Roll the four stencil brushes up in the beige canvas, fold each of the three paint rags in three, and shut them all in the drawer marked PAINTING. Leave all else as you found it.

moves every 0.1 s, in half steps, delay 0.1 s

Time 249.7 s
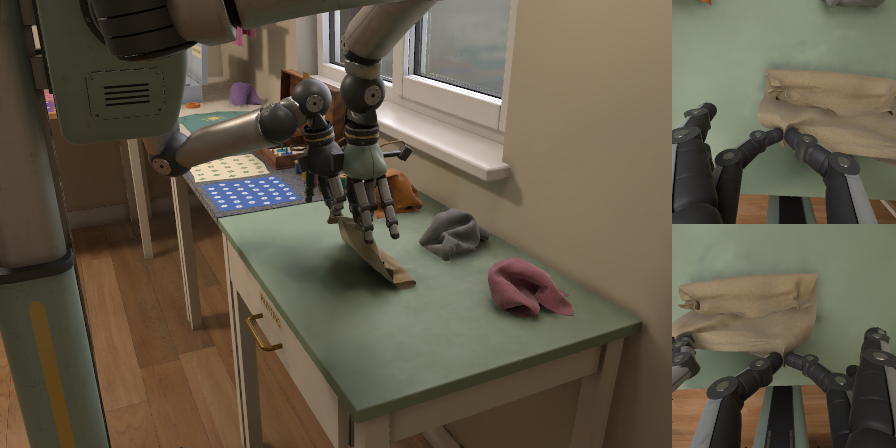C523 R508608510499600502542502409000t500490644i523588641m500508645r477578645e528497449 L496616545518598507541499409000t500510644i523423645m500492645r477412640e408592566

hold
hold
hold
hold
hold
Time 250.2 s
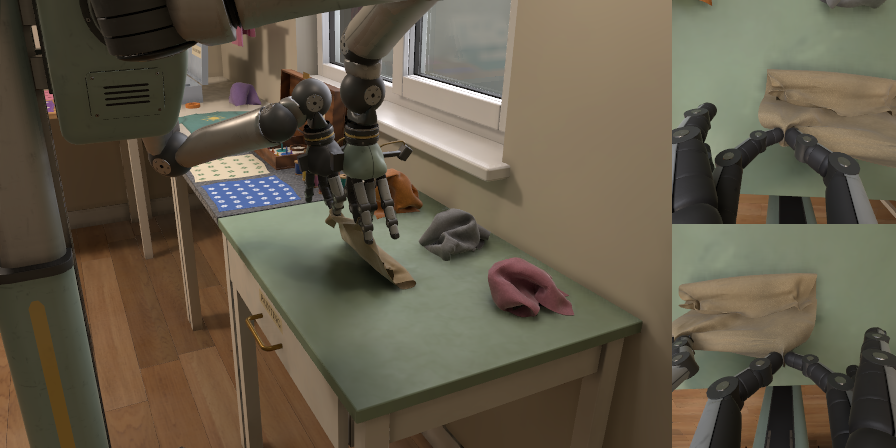C523 R508608510499600502542502409000t500490644i523588641m500508645r477578645e528497449 L496615546518598507541499409000t500510644i523423645m500492645r477412640e408592566

hold
hold
hold
hold
R506498501 L502498501
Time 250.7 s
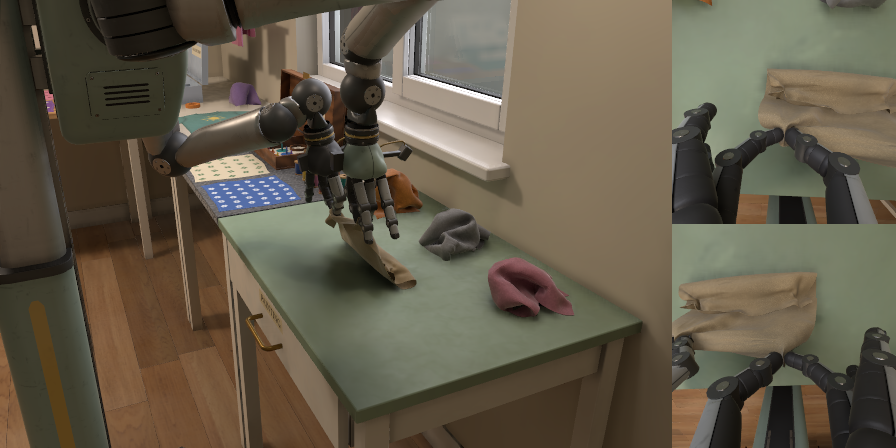C523 R508608510499600502542502409000t500490644i523588641m500508645r477578645e528497449 L496615546518598507541499409000t500510644i523423645m500492645r477412640e408592566

R513496505499500502500 L507498504
R522494510498500503500 L515496506
R529494514497500505500 L518496508499500497500
R532494513497500505500 L520496509
R530496512497500505500 L520498509501500498500
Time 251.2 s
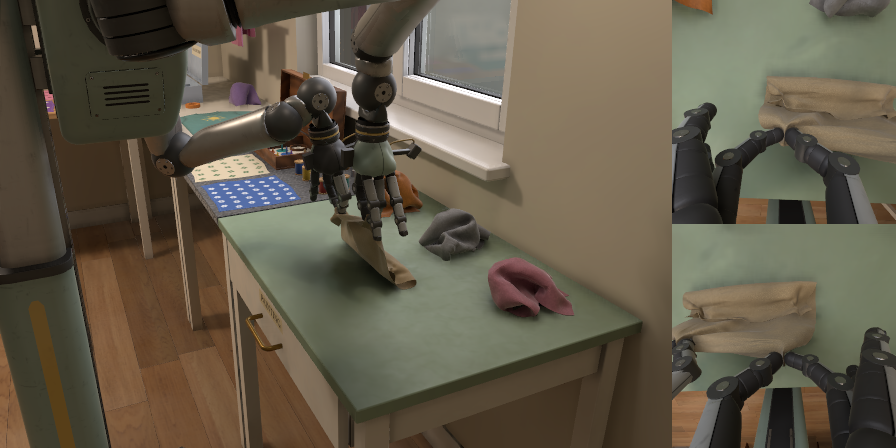C523 R513607512497600501541502409000t500490644i523588641m500508645r477578645e528497450 L499615547519598506541498409000t500510644i523423645m500492645r477412640e410592565

R532498513497500505500 L520498509
R532502513 L520500509500500500500
R533506514498500503500 L524502511499500502500
R532508516499500506500 L524504511500500504500
R533508514 L524506511499500506500
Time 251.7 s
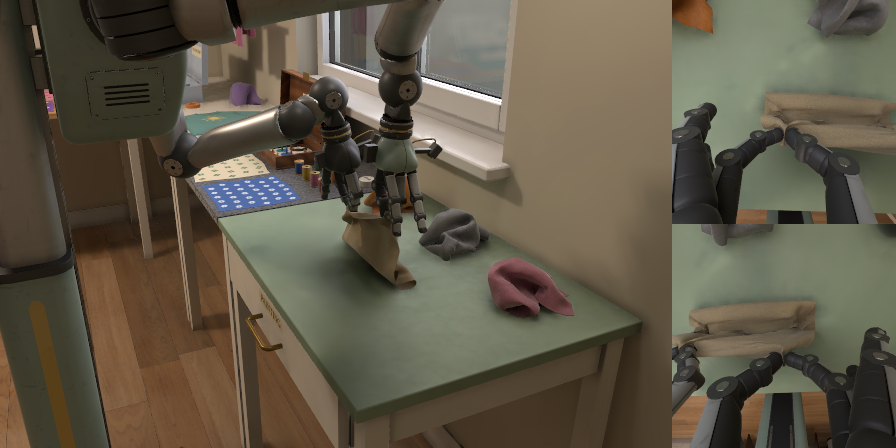C523 R522607516492600498541502409000t500490644i523588641m500508645r477578645e527498454 L505615550519598506541498409000t500510644i523423645m500492645r477412640e415592562

R532510513498500503500 L522508510498500503500
R531514515498500503500 L523510508498500503500
R529516514498500503500 L519512511498500503500
R528518511498498503500 L520512509497500505500
R526520510498500503500 L520514509498500508500
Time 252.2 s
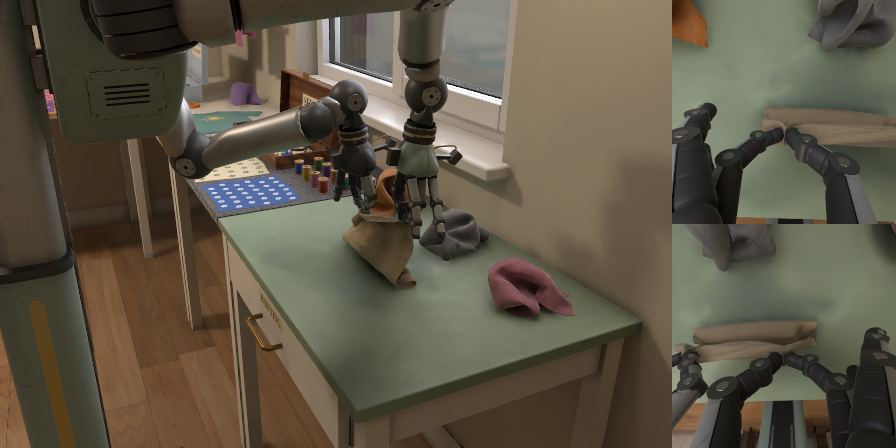C523 R531611520487599496541502409000t500490644i523588641m500508645r477578645e526502460 L512618553514599504541498409000t500510644i523423645m500492645r477412640e421591558

R525524512498500503500 L518516508498500508500
R524526511497500505500 L516518509496500507500
R520528509497500505500 L515518506495500509500
R518528508498500503500 L512518507497500510500
R517528507499500502500 L510518506498500508500
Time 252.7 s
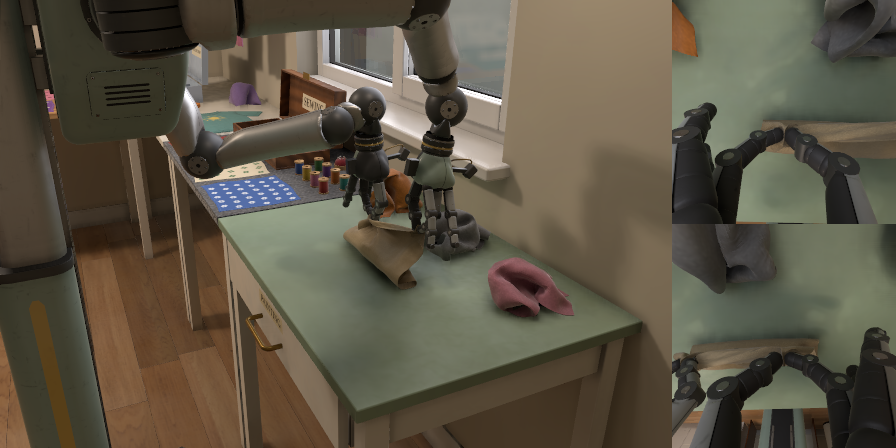C523 R538618524482598494541501409000t500490644i523588641m500508645r477578645e522509469 L517623555506600501541498409000t500510644i523423645m500492645r477412640e428589554

R513528505499500502500 L509518505499500506500
R511528504498500503500e478546538 L508516502498500508500
R508528502 L505516503498500508500
R503528502497500501500 L503516502499500506500
R503526502497500501500 L503518499499500506500
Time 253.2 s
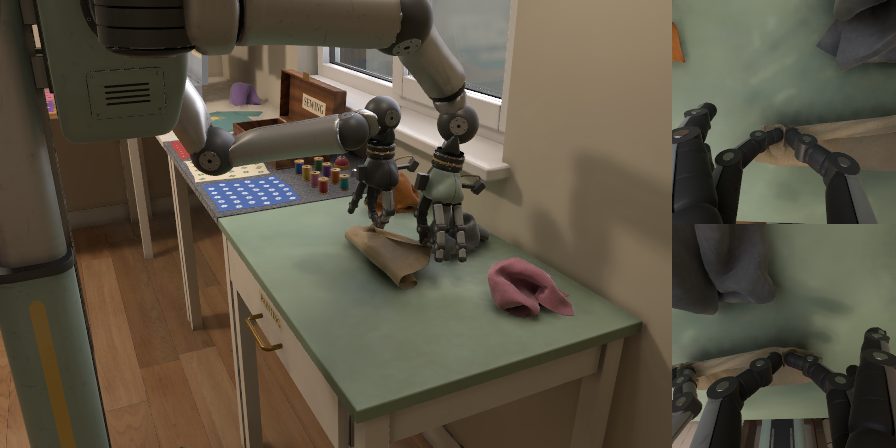C523 R542627526479597492541501409000t500490644i523588641m500508645r477578645e518518477 L520629557498600498542499409000t500510644i523423645m500492645r477412640e434586552

R502522501497500501500 L502516501499500506500
R500520500 L500516500499500506500
R497518498 L498514499498500503500
R496516495 L498514499498500503500
R496512495500500500500 L498512499
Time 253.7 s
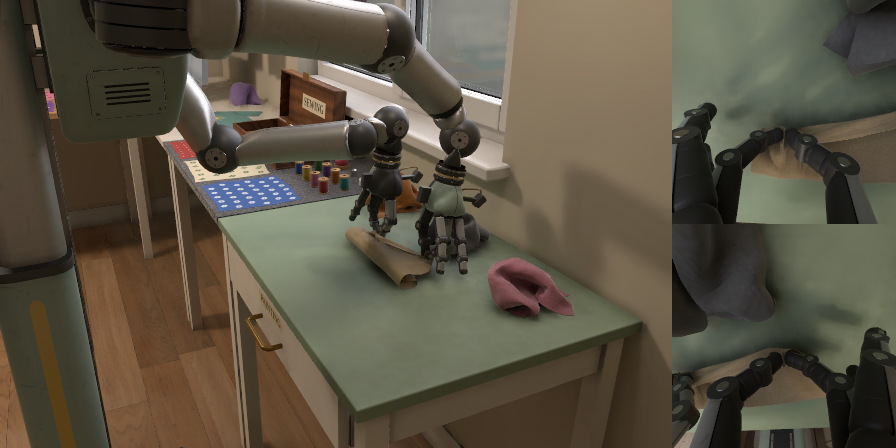C523 R543633526478597490541500409000t500490644i523588641m500508645r477578645e513525483 L520633557492600496542500409000t500510644i523423645m500492645r477412640e437585550

R497508498 L498506499
R497504498
hold
hold
L498500499499500502500
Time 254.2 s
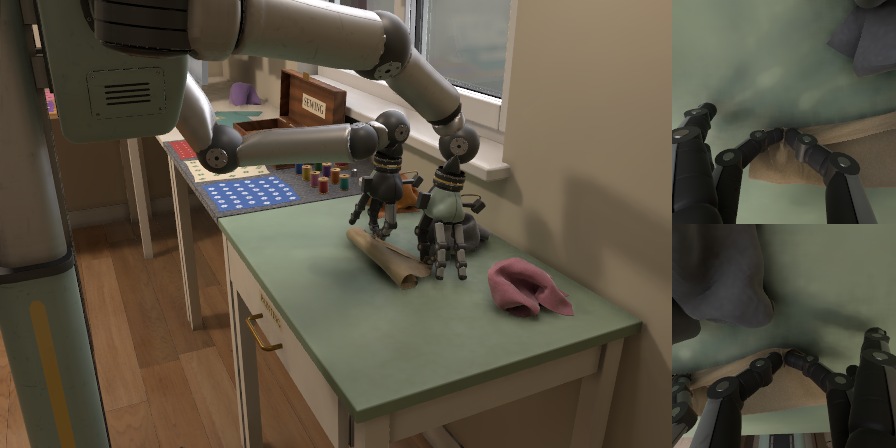C523 R542636526478597490542500409000t500490644i523588641m500508645r477578645e512527484 L520635557491600496542500409000t500510644i523423645m500492645r477412640e437585549

hold
L498498499500500500500
hold
hold
R496496495
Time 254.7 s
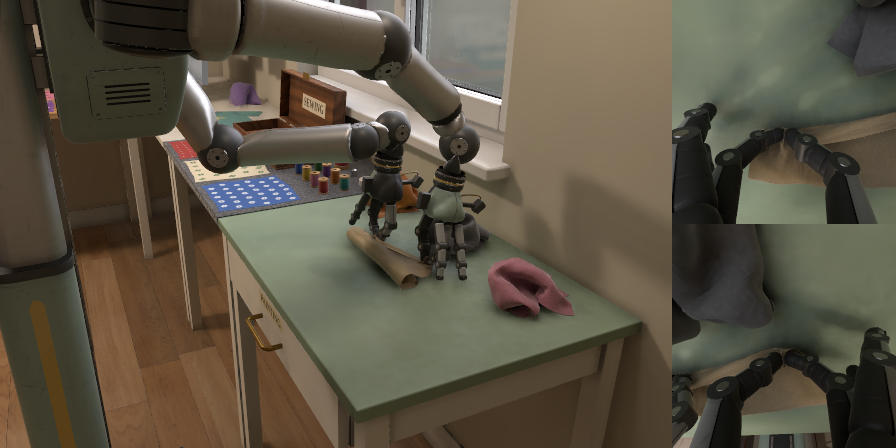C523 R543636526478597490542500409000t500490644i523588641m500508645r477578645e512527484 L520636557490599496542500409000t500510644i523423645m500492645r477412640e437585549

hold
R496496495
hold
hold
hold
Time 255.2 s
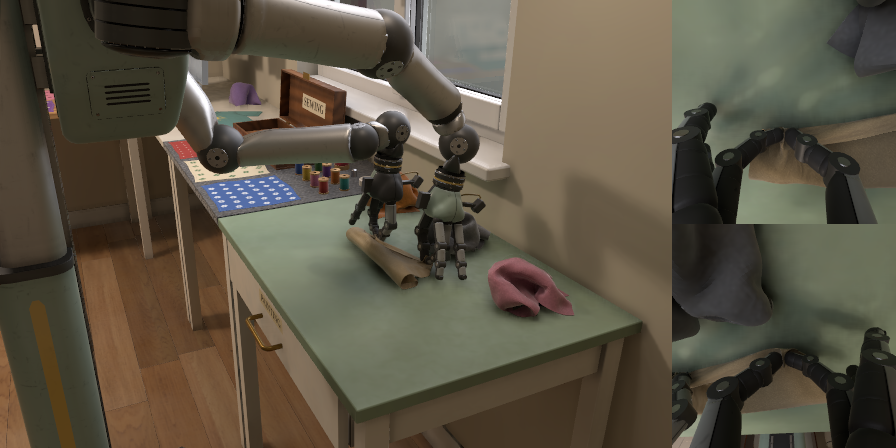C523 R542635526478597490541500409000t500490644i523588641m500508645r477578645e512527483 L520636557490599496542500409000t500510644i523423645m500492645r477412640e437585549

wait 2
Ri500501499m500496499r500501499 Lt500496499i500497499r500498499
Rt500502499i500502498m500497499r500503498 Lt500499500i500489494m500502500r500496497
R497496498t500501500i500504497m500498500r500505497 Lt500504500i500484491m500495501r500489491
Rt500498500i500508494m500501500r500512493 Lt500506501i500482489m500493502
Rt500495501i500514489m500505501r500517490 Lt500507500i500483488m500493501r500490492
Rt500494501i500512491m500507501r500515491 Lt500505501i500490492
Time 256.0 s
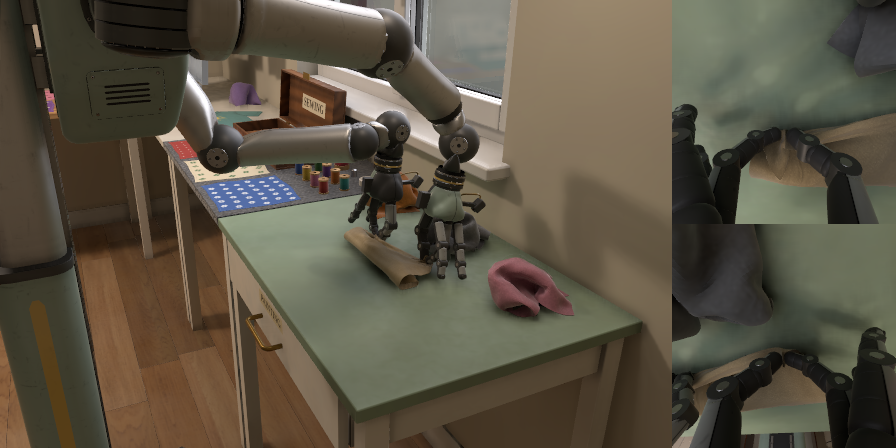C523 R542635526478597490541500409002t500489644i523588640m500508645r477585641e512526483 L520636557490599496542500409007t500513645i523406636m500488646r477406637e437585549

Rr500511492 Lt500502500i500494495
Rm500503501r500508493 Lr500496497
Rt500496501m500504501r500506495 L498496499t500503500m500497500r500497498
R496496495t500496500i500504497 Lr500496497
Rm500503500 Lt500503500r500496496
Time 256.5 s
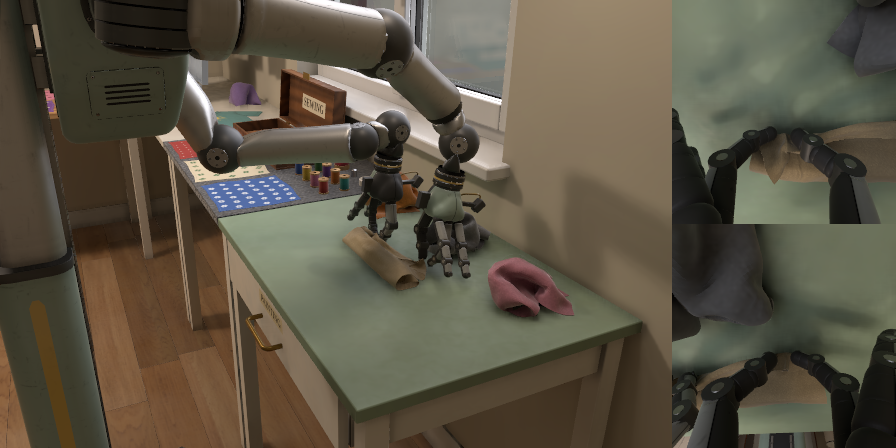C523 R542635526478597490542500409015t500483645i523598634m500515647r477602630e512526483 L520635557491599496542500409015t500517645i523397629m500484647r477402633e437585549

R498496496t500498500i500504496
Rt500498500i500503497m500503500 Lt500503500m500497500r500497497
R497496498t500496500m500504500 Lt500504500m500496500
hold
Lm500498500
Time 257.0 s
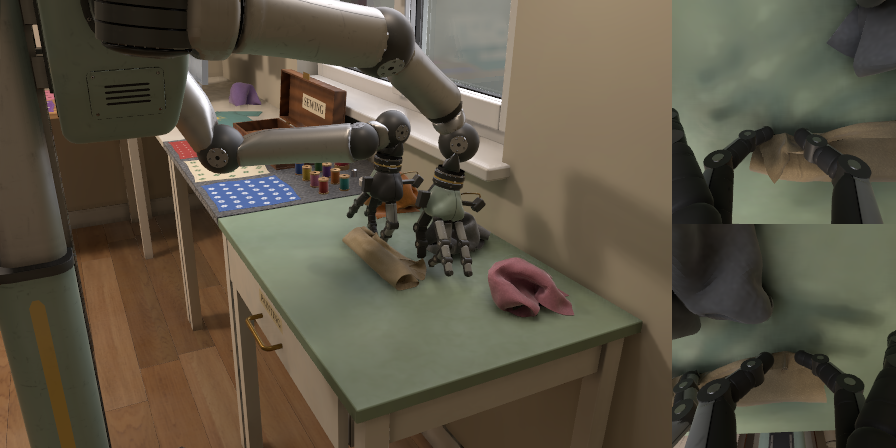C523 R542635526478597490542500409023t500479645i523602630m500520647r477603629e513526483 L520635557490599496542500409023t500521645i523397629m500480647r477398629e437585549

Rt500499500
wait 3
R501496498 L501496503
R503492499 L506492506
R505484498 L509484508
R506478497 L509478512501500498500
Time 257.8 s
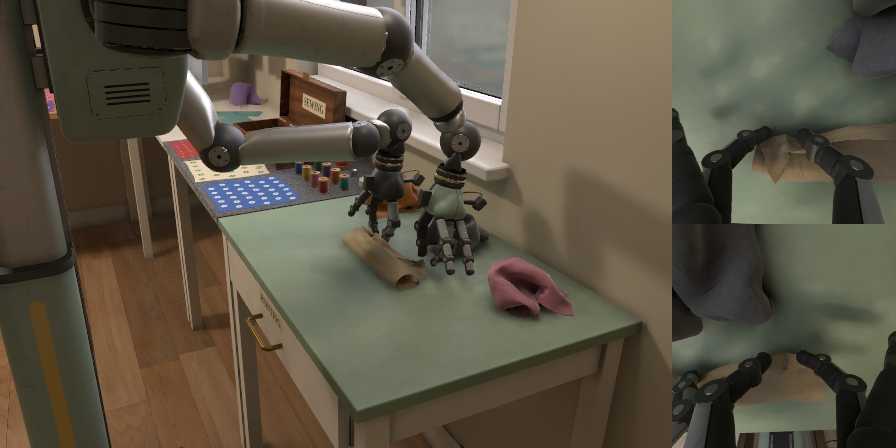C523 R543634526478597490542500409026t500477645i523602629m500521647r477603629e512526484 L521634558491599496542500409026t500523645i523397629m500479647r477398629e438584549

R502472492500506496500 L502470517507500488500
R496464491500512491500 L492462518510500478500
R494454487502516488500 L483458518511500472500
R490454485504516489500 L480456519511500472500
R488460484502518492500 L476462521511500476500
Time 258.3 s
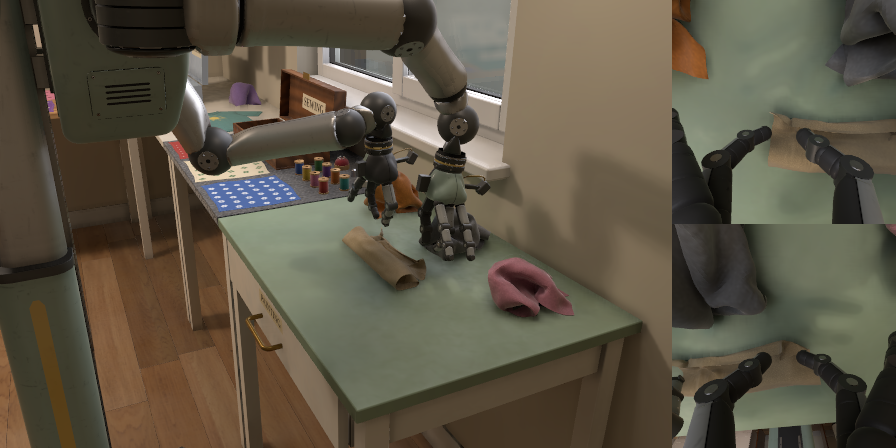C523 R544625524485599493533498406026t500477645i523602629m500521647r477603629e519517475 L521625563507600503542500409026t500523645i523397629m500479647r477398629e432587554

R488468484499524493500 L474468522511500481500
R490474485499530493500 L468474523506500485500
R489478482501532494500 L466478524505500487500
R488478481500534496500 L464482523506500490500
R486480480500534496500 L462482522506500490500
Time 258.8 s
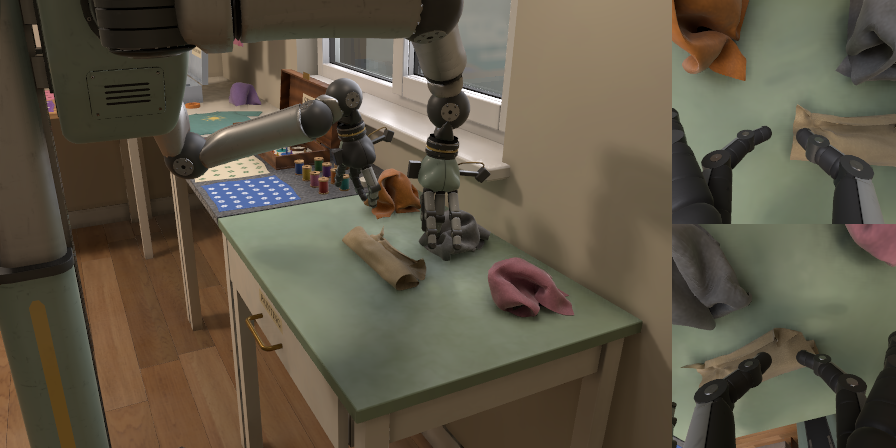C523 R541618520490599497508498400026t500477645i523602629m500521647r477603629e525511461 L513618569523597510542500409026t500523645i523397629m500479647r477398629e418591560

R486482480500534496500 L462482522505500487500
R487484479500534496500 L462484522505500487500
R486482480500534496500 L462484522506500490500
R486482480500534496500 L461484524506500490500
R488482481500534496500 L461484524506500490500
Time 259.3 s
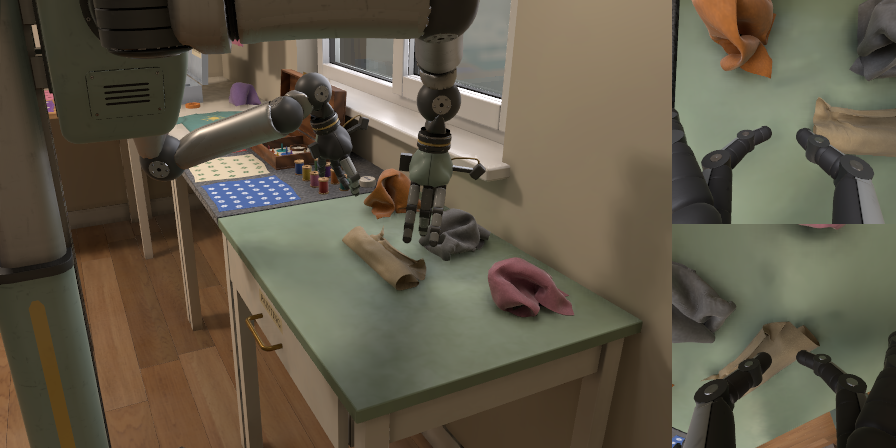C523 R538613515495600500476498403026t500477645i523602629m500521647r477603629e528510451 L503613576534593515541500409026t500523645i523397629m500479647r477398629e404593563

R488484481500532496500 L463484525507500488500
R486484480498532495500 L464484523505500487500
R488484481498532495500e504482484 L463484520504500489500
R490486485499526497500e504480489 L470486517505500491500
R493488489501520498500 L479490513504500493500
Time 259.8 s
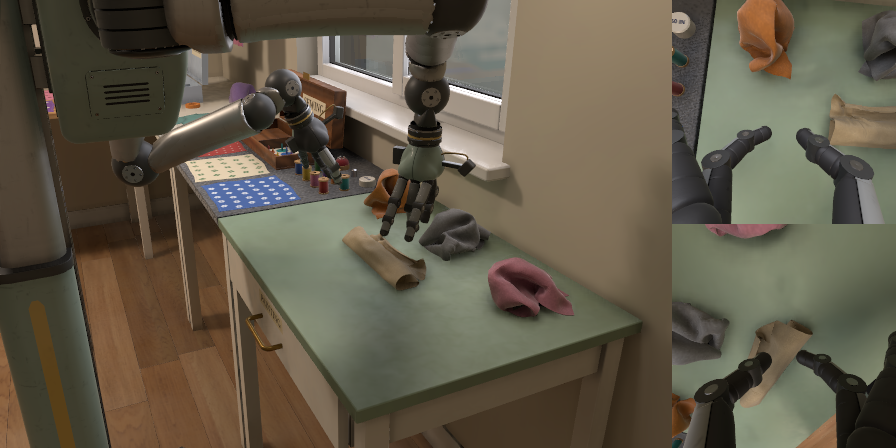C523 R535609510500600500448500415026t500477645i523602629m500521647r477603629e529508444 L494609582544588519541500409026t500523645i523397629m500479647r477398629e391595558

L488496505
R498498496 L496498500
hold
hold
hold
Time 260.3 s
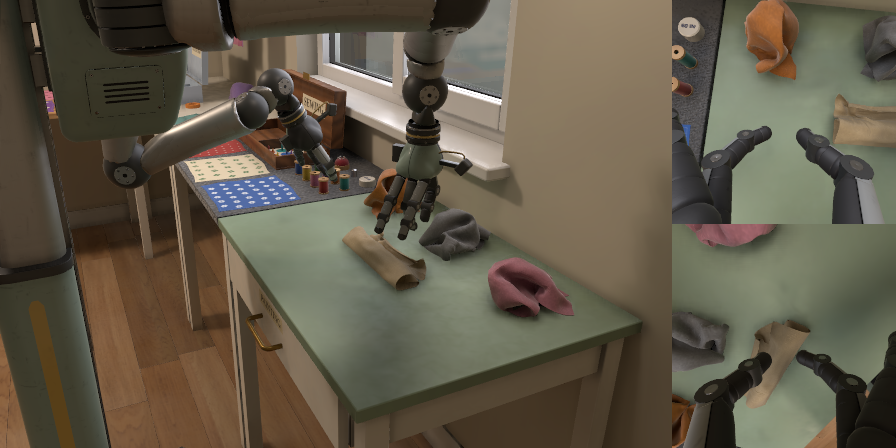C523 R534608509500600501442501418026t500477645i523602629m500521647r477603629e530507442 L492608583546587520541500409026t500523645i523397629m500479647r477398629e387595555

hold
hold
R499500502
hold
hold
hold
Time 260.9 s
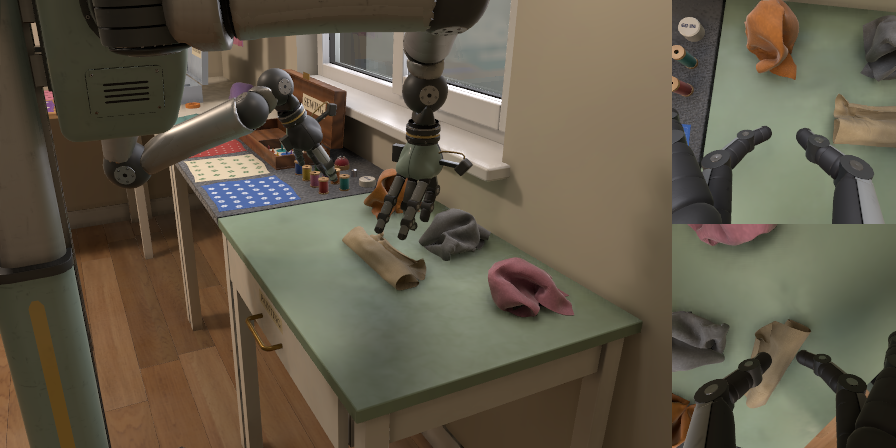C523 R534608510500600501442501418026t500477645i523602629m500521647r477603629e530507442 L492608583546587520541500409026t500523645i523397629m500479647r477398629e387595555

Rt500497501i500499501m500503501r500498501
Rt500485505i500492506m500515504r500492507
Rt500469505i500482512m500529504r500482512
Rt500455501i500476515m500543501r500476515
Rt500459497i500479512m500540497r500478512
Rt500472495m500527495
Rt500485495
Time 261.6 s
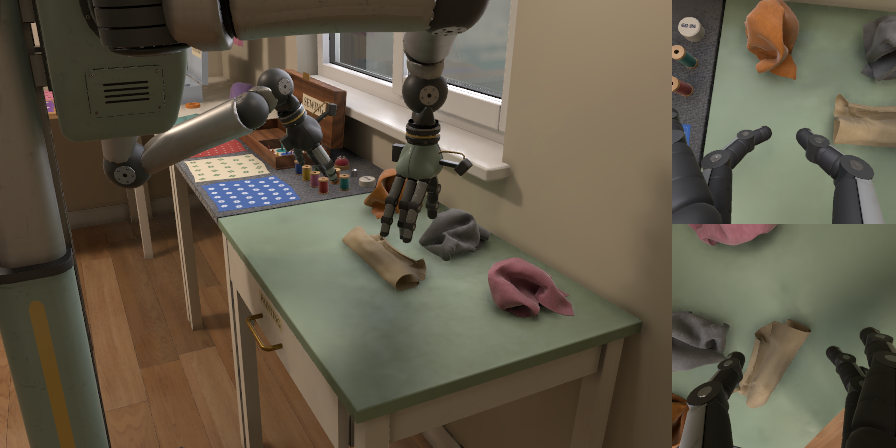C523 R534608510500600501442501418105t500439650i523581643m500562650r477580644e530507442 L492608583546587520541500409026t500523645i523397629m500479647r477398629e387595555

Rt500493497
hold
R495500502500504500500t500501499i500496500m500497500r500496500
R488504509500508500500t500502501i500497501m500498501r500497501
R479510520500512500500t500500499i500499500m500499500r500499500
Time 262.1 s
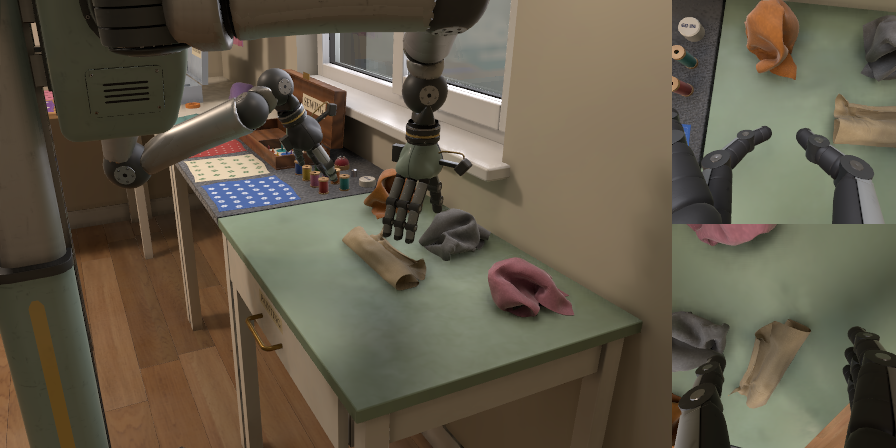C523 R534608510500600501441501419126t500426645i523574647m500573647r477573647e530507442 L492608583546587520541500409026t500523645i523397629m500479647r477398629e387595555

R473514531500518500500t500503500i500497500m500497500r500498500
R469516535500522500500t500506499i500494499m500493499r500494499
R468516537500522500500t500509500i500491500m500491500r500491500
R467516534500522500500t500510500i500490500m500490500r500489500
R467518534500522500500t500509500i500489500m500490500r500489500
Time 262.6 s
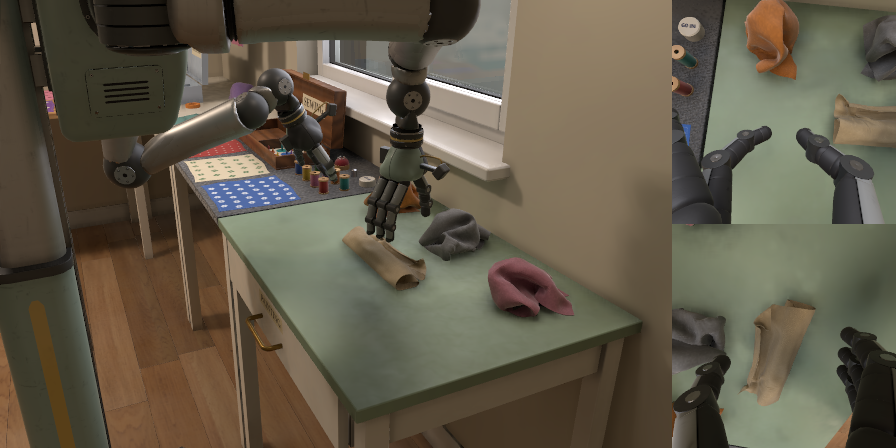C523 R527612518500600500429500430115t500432645i523566647m500565647r477566647e528512451 L492608583546587520541500409026t500523645i523397629m500479647r477398629e387595555

R469518535500522500500t500507500i500489500m500489500r500489500
R467518534500522500500t500506500i500489500m500489500r500489500
R471520532500522500500t500506499i500489500m500489500r500489500
R476524526500520500500t500507499i500489500m500489500r500489500
R483528518500516500500t500507499i500496500m500496500r500496500
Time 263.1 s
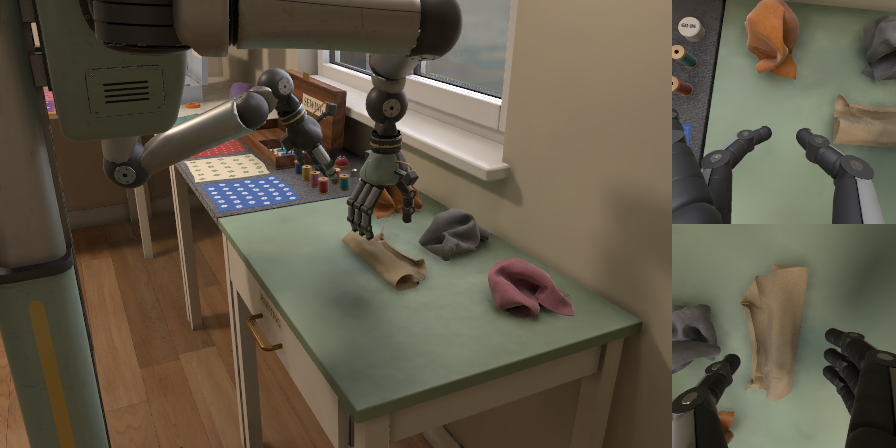C523 R519618528500600500416500446089t500443646i523550647m500550647r477550647e525518461 L492608584546587520541500409026t500523645i523397629m500479647r477398629e387595555

R484534512502514501500t500508500i500495500m500496500r500495500
R489532507502512501500t500509500m500496500
R494524503501510498500t500499500i500499500m500499500r500499500
R496514500t500503500i500496500m500496500r500496500
R497506498500502500500t500501500i500498500m500499500r500499500
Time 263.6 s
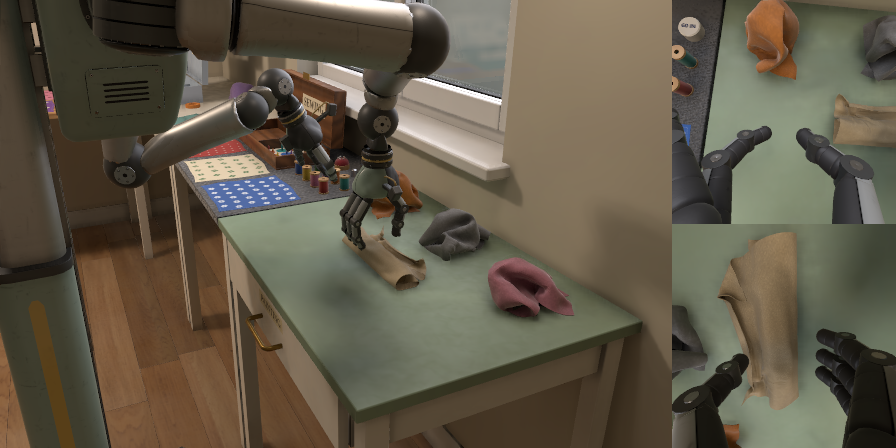C523 R516626531500600500409500458073t500452645i523543647m500542647r477542647e523524465 L492608584546587520541500409026t500523645i523397629m500479647r477398629e387595555

Rt500505500r500499500
Rt500505500
Rt500501500m500499500r500499500
Rt500503500i500498500m500497500r500498500
Rt500501500i500500499m500500499r500500499
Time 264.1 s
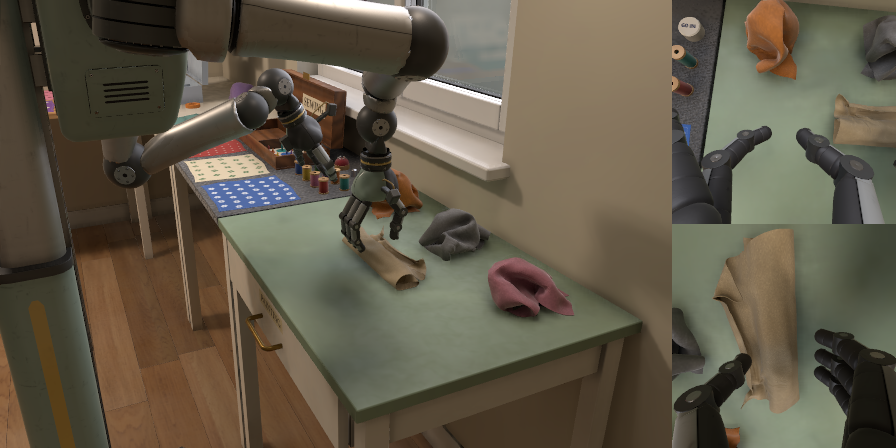C523 R516627531500600500409500458067t500455645i523540647m500540647r477540647e523525465 L492608584546587520541500409026t500523645i523397629m500479647r477398629e387595555

R501498498t500502500i500499500m500499500r500499500
Ri500501500m500501500r500501500
Rm500501500
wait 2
R498506499
R498512499
R498520499501500498500
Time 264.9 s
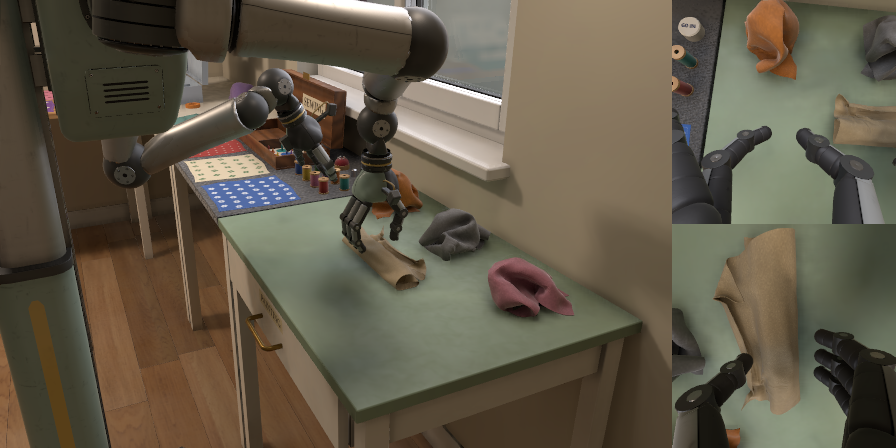C523 R516628531500600500409500459067t500457645i523541647m500541647r477541647e523525465 L492608584546587520541500409026t500523645i523397629m500479647r477398629e387595555

R498526499
R499528497501500498500
R499526497
R498522499501500498500
R498516499
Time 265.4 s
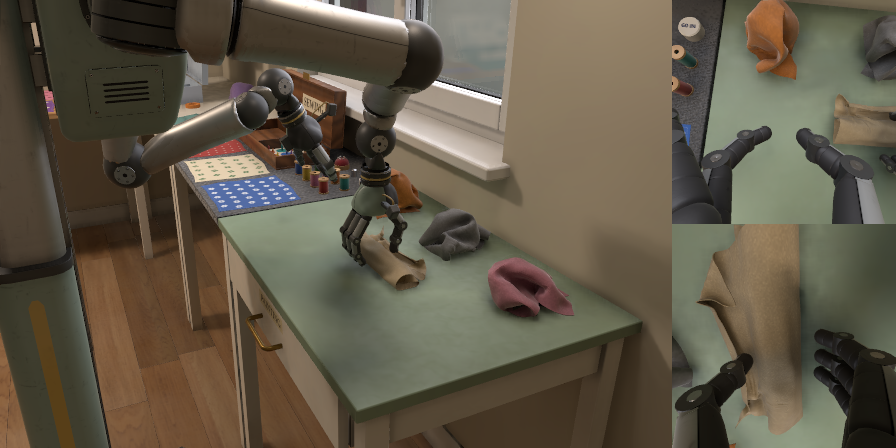C523 R516635531501600501409501459067t500457645i523541647m500541647r477541647e521529466 L492608584546587520541500409026t500523645i523397629m500479647r477398629e387595555

R499508497
hold
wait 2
R498498499t500503500i500498500m500498500r500498500
R500498500
Rt500501500i500499500m500499500r500499500
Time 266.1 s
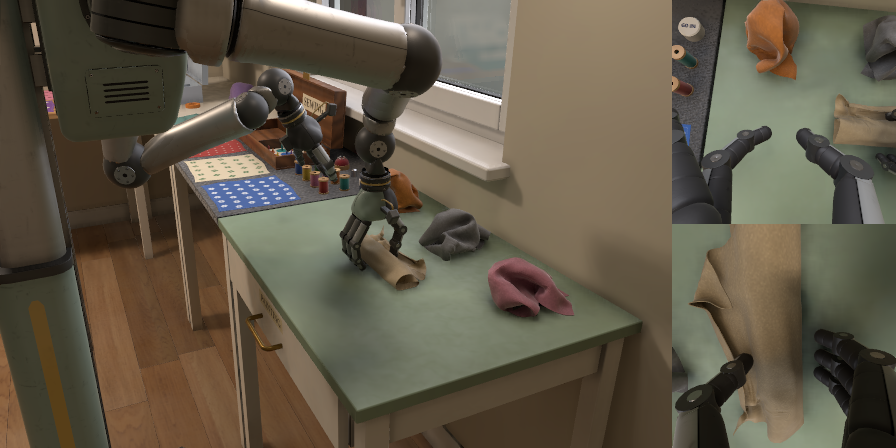C523 R516637531502600501409502458065t500458645i523540647m500540647r477540647e521530466 L492608584546587520541500409026t500523645i523397629m500479647r477398629e387595555

Rt500501500i500499500m500499500r500499500
Rt500505500i500497500m500497500r500497500
Rt500503500
Ri500499500m500499500r500499500
R501498498t500506499i500497500m500497500r500497500
Rt500503500i500497500r500497500
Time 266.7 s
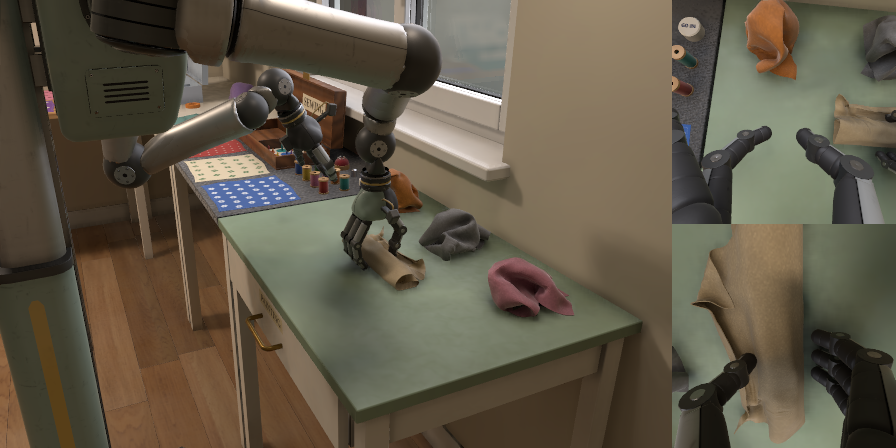C523 R516637531502600501409502458059t500461645i523537647m500537647r477537647e521530466 L492608584546587520541500409026t500523645i523397629m500479647r477398629e387595555

Ri500499500m500499500r500499500
Rt500505500i500497500m500497500r500497500
Rt500501500i500499500m500499500r500499500
R500498500t500504500i500498500m500498500r500498500
Rt500501500
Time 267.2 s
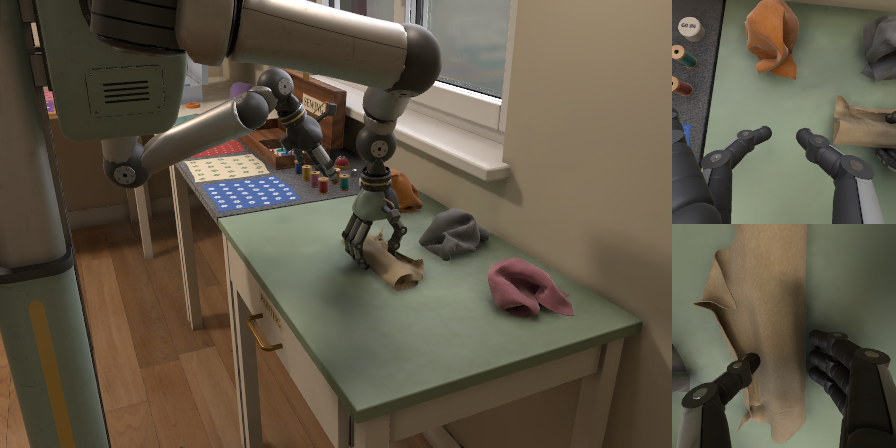C523 R517637531502600501409502458052t500465645i523534647m500535647r477534647e521530466 L492608584546587520541500409026t500523645i523397629m500479647r477398629e387595555

hold
Rt500504499i500497499m500498499r500497499
Rt500502500i500498500m500499500r500498500
R501498498t500504500i500495500m500495500r500495500
hold
